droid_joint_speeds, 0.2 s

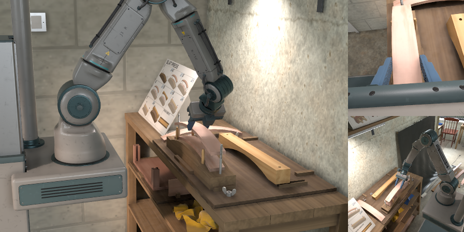R joints 4 28 -1 124 61 53 36, 468 119 151, 0 69 -72, 100 -1 -1, 50. Torso joints 536. Base. Camera -91 -1303 596, 30 92 -26, 95 -31 1

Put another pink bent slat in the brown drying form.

[0.05, 0.24, 0.05, 0.01, 0.15, -0.13, -0.27, 0.66, 0.000, 0.000, 0.000, 0.00]
